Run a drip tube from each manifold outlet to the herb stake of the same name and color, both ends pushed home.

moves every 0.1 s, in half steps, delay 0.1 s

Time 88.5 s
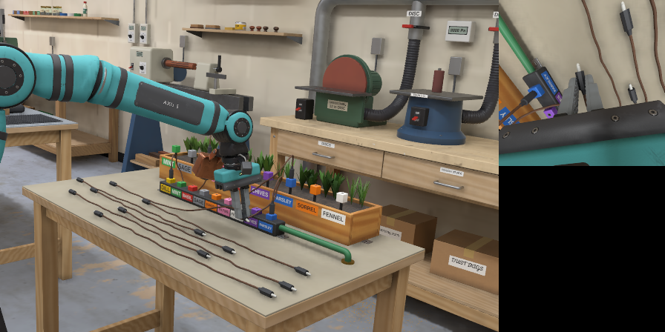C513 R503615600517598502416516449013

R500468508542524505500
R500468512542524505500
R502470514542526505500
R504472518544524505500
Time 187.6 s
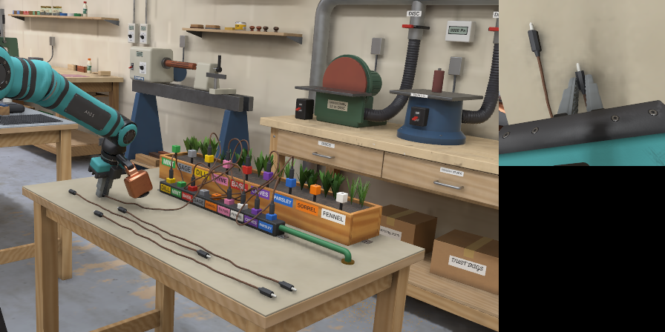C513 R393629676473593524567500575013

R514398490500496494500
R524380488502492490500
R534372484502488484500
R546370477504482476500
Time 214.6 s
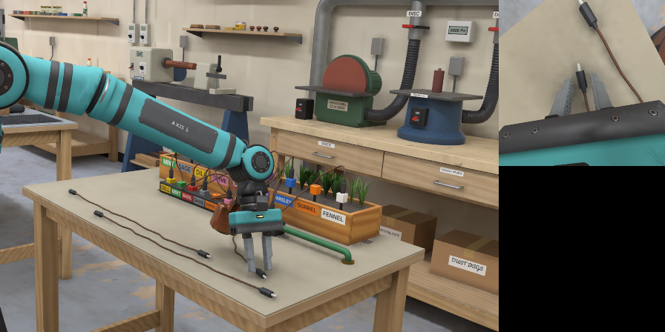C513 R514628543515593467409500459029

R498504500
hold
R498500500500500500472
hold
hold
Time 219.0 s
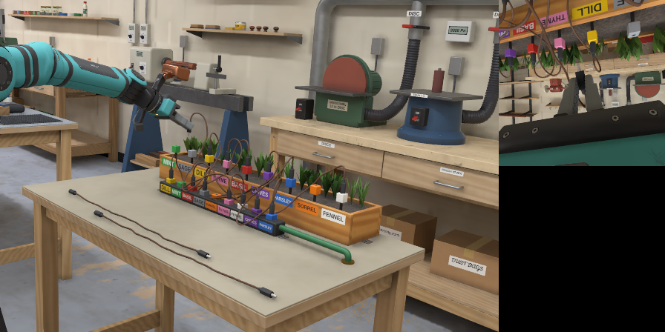C513 R457574695575551541446513583012

R459526621526518490500
R471548608522516492500
R503562584514510494500
R533564562508506496500
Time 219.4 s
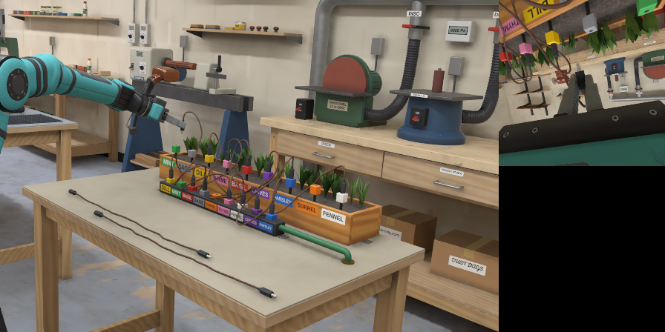C513 R450578716583540539457503590012

R550550539504502498500
R548536523
R530520512
hold
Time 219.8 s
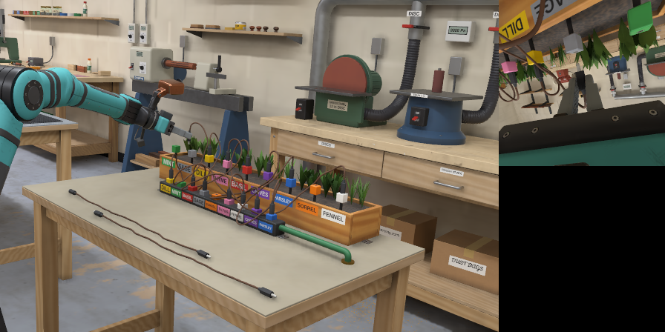C513 R456588725585538538459500591012

R506500500
hold
hold
hold
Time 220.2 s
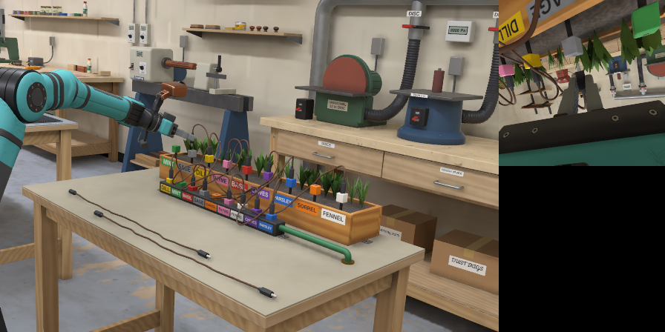C513 R458589726585538538459500591013

hold
hold
R502496494
R504496494
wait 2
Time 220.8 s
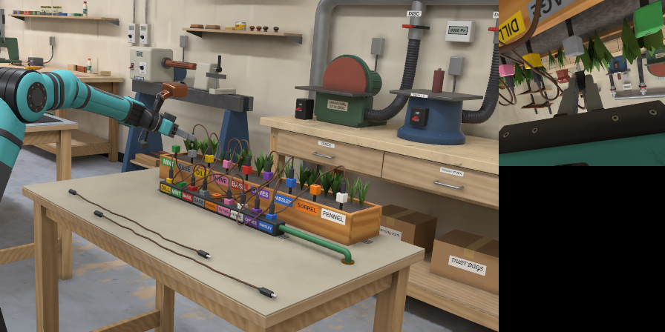C513 R458589726585538538459500591013

hold
R500502496
R500508496
R500514498
R500516498
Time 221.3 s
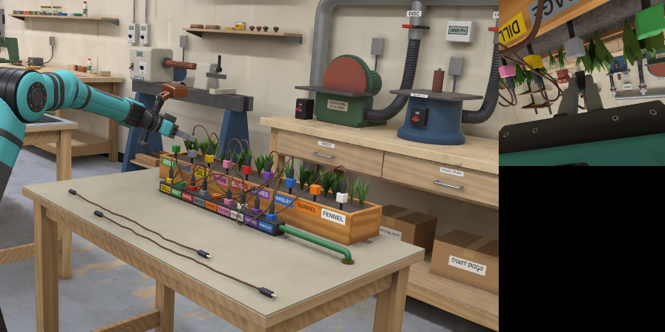C513 R459590726585538538459500591013

R500518498
R500518496
R500520496
R500522496500500502500
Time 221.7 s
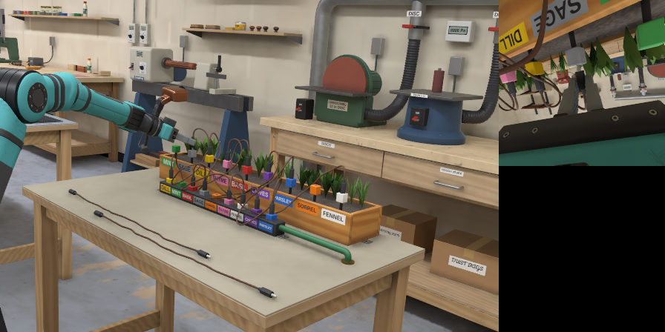C513 R458593726585537538459500591013

R500526498
R500528498
R500528498
hold
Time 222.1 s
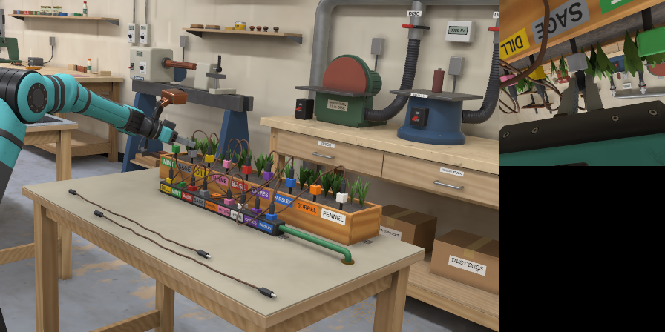C513 R458595726585536539459499591013

R500510498
R502502498
R502496498
R500494498
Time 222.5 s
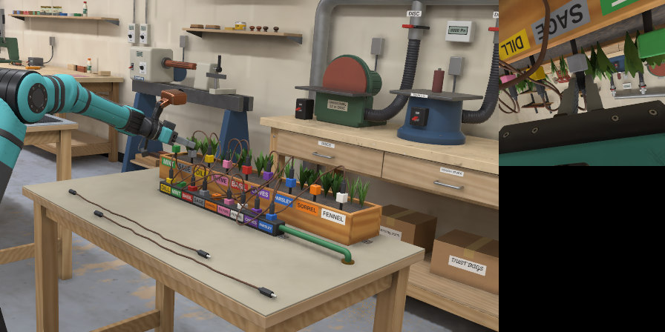C513 R458595726585536538459500591013

hold
R500494496
hold
hold
R500494496500500500511
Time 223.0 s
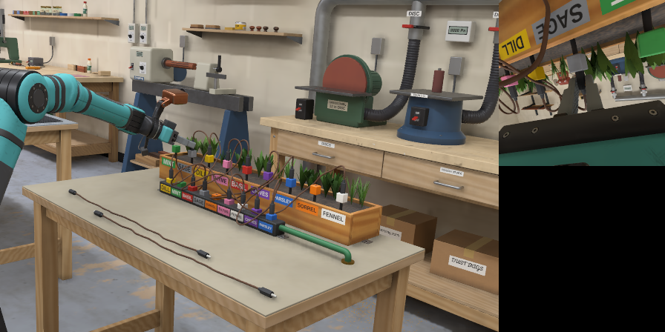C513 R458595726584538538459500591013

hold
hold
hold
R490492494
R472484484
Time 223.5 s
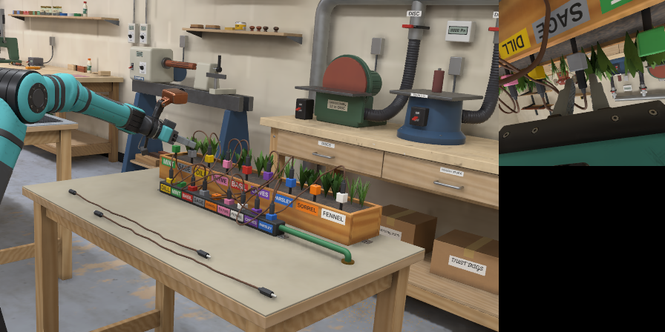C513 R458595726584538538459500591024

R448466473502502504500
R430446463502506510500
R426428461504512520500
R436416465506518530500
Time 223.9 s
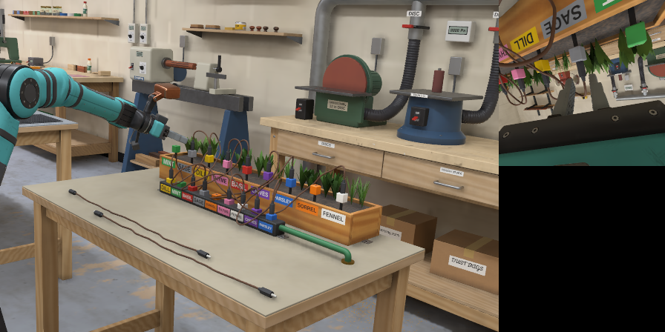C513 R450589722584540537461498592024

R444418467506522538505
R444426465507524542500
R438450461507526544500
R429476455509526544500
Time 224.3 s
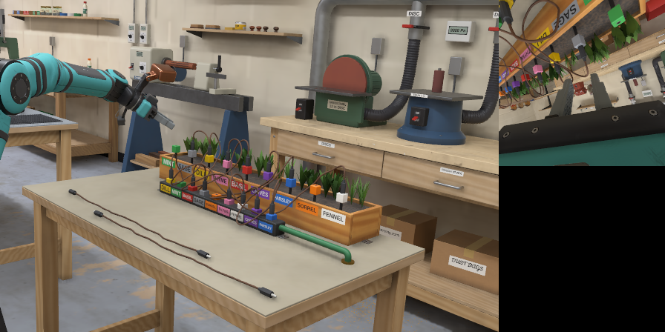C513 R440577716578556529474488596029

R423496449509526544500
R419508447509526542500
R419510445507526542500
R419514447507524544500
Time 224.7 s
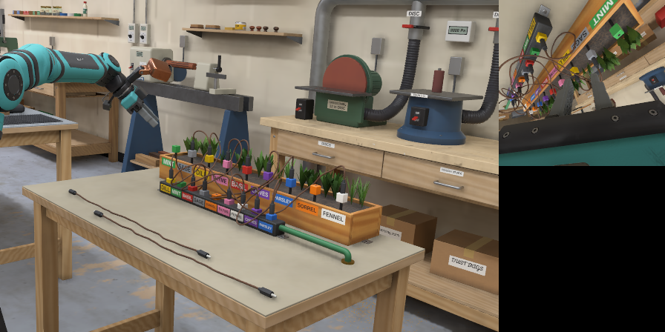C513 R427576708566572521492478597029

R419514447507524544500
R419514447509524544500
R419516447509526544500
R421518447507526544500
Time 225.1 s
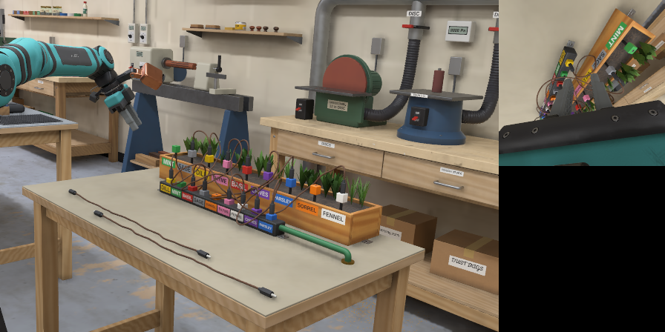C513 R414579700549586517512475596029

R421520447507526544500
R423522447507526544500
R423524449509526544500
R423528449507526544500
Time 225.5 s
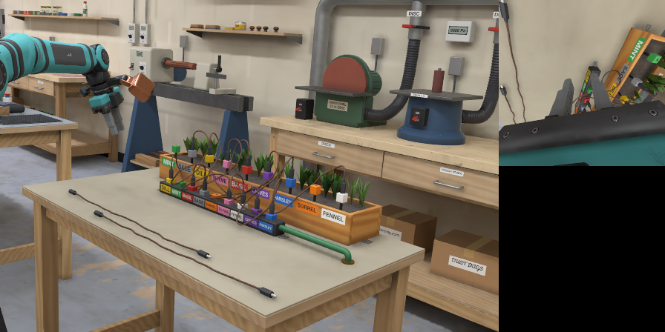C513 R401582692529595515532476592029

R425534449507524544500
R427540451507524544500
R433548453509524542500
R437556457509526542500
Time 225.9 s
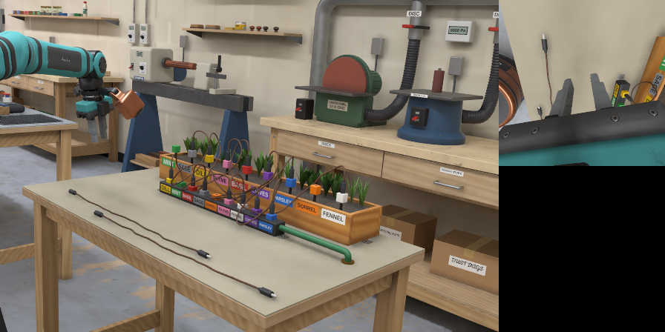C513 R388589684507598517550482585029

R442564461509526544500
R444568463507526544500
R450580467506522540500
R460594470506518534500
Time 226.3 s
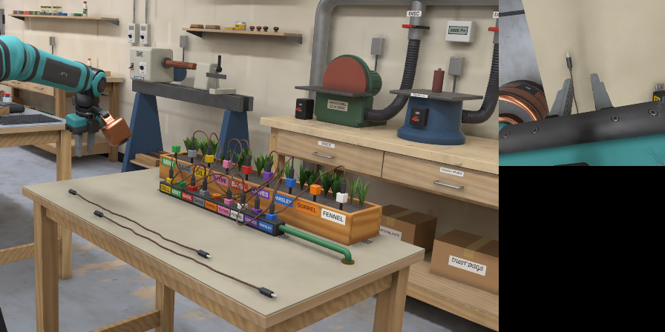C513 R378600678486597522565492575029

R472600478504514524500
R486592486
R494566492
R498536496
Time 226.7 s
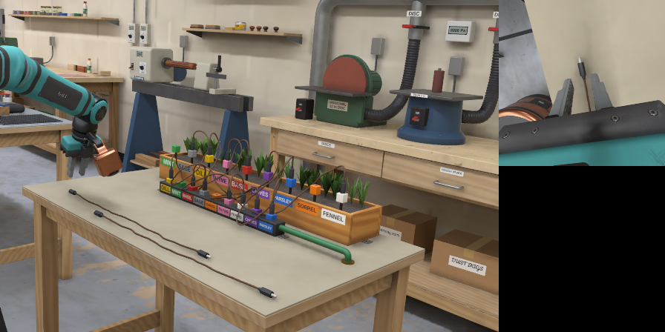C513 R374616675475593526571500570029

hold
hold
hold
R494514506
R488530514
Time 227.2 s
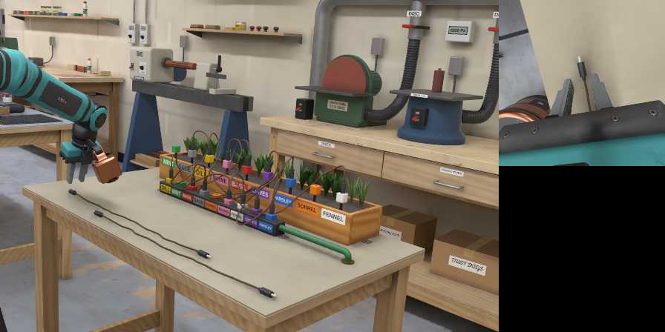C513 R373619675475593526572500570029

R484546516
R488550512
R492540504
R498530500
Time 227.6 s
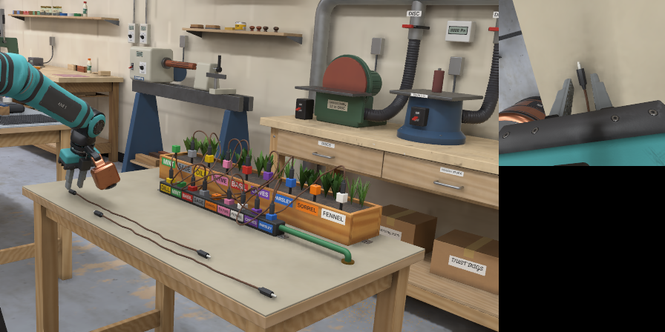C513 R371625677475594525571500570029

R500516500
hold
hold
R500500498500500500471
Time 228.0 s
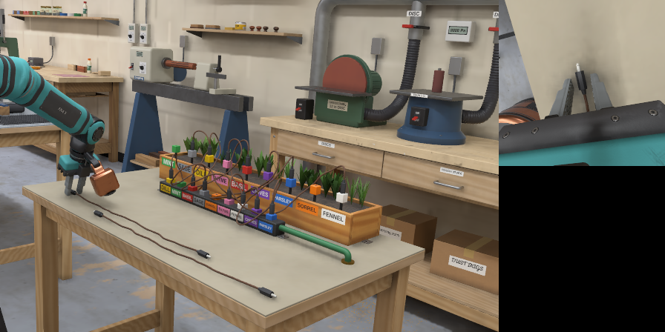C513 R371629678475593525571500570029

hold
hold
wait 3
R500478498
R500456498
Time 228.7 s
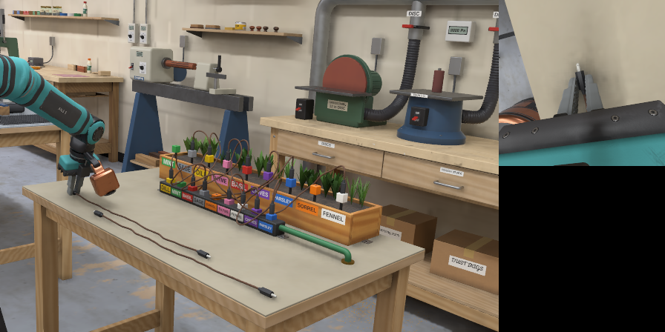C513 R371629678475594525571500570013

R500432498500494490500
R502420498500486480500
R502424498498480470500
R502432498498476464500
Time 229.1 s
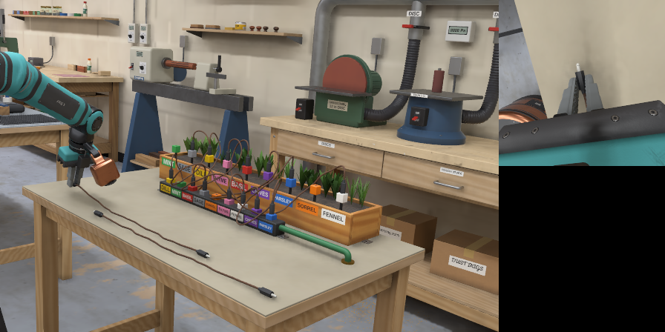C513 R371621678479595524569497572013

R502442498496474460500
R506446498497474458500
R510452498495474458500
R516456498497474458500
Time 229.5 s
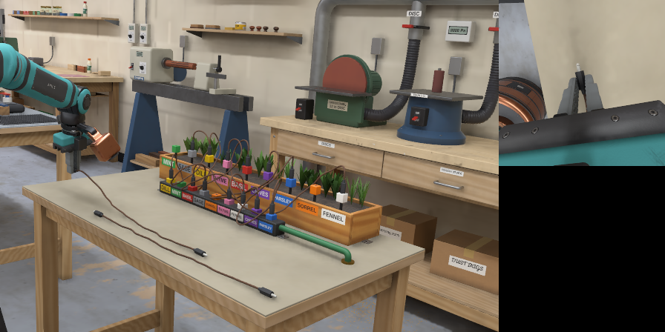C513 R371611678496598520556485581013

R520460498496472460500
R524464500496472460500
R528462500495472458500
R534460500497474458500
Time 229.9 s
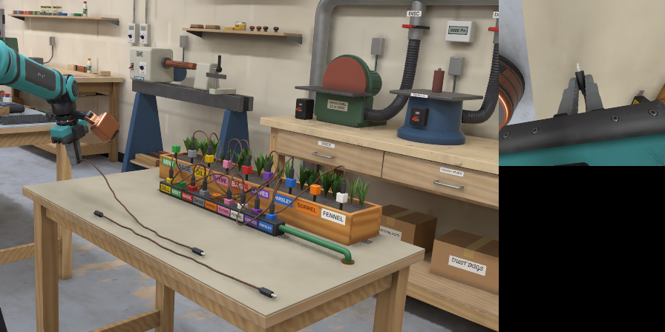C513 R374605678516597519538476589013

R546452497497474458500
R558442499497474458500
R574434499497472458500
R588434501495472458500
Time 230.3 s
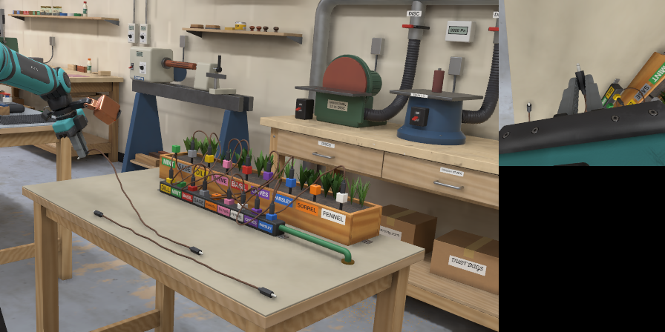C513 R381598678536591521517471594013

R600444501495474458500
R608456503497474458500
R614470503497474458500
R618482501497472458500
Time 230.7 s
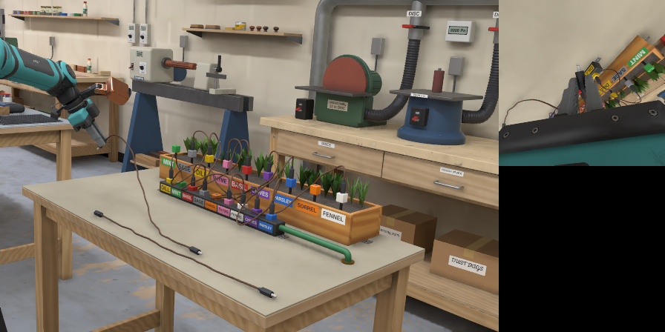C513 R396588679552581526496473596013

R618494501497472458500
R618502501497472458500
R618510501497474458500
R616516501497474458500
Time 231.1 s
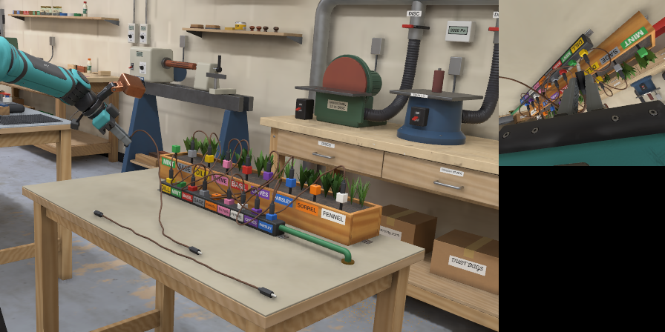C513 R416587680565568534474478594013

R616524501497474458500
R612534503497472458500
R598556505498472460500
R584578507496474462500
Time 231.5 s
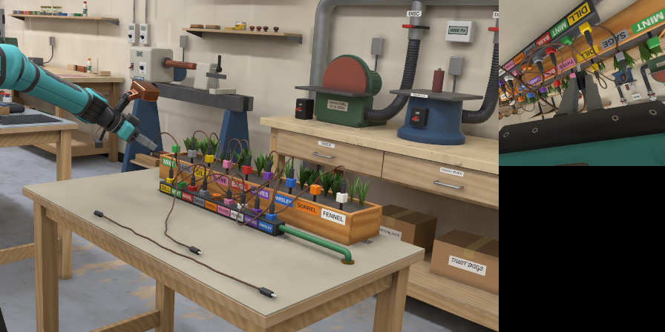C513 R435590680574552543456488589013

R574582517498480472500
R570572527498488482500
R560550531500494492500
R548532527500498496500
